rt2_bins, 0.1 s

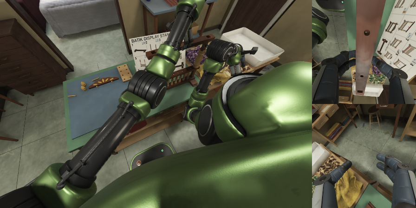R 273 -618 280, -46 -60 -65, -62 75 -25, 58, tips 0 -38 145, 12 37 147, -12 37 147. L 513 -387 347, -3 -17 -99, 100 -2 -3, 29, tips 0 23 144, 12 -23 146, -12 -23 146. Base. Head -26 61. Camera 93 -32 673, 43 -21 -88, -43 -90 0

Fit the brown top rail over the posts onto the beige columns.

0 128 128 128 128 128 128 136 128 128 128 128 128 128 128 128 128 128 128 126 128 128 128 226 128 128 128 128 128 128 128 128 128 128 128 128 128 128
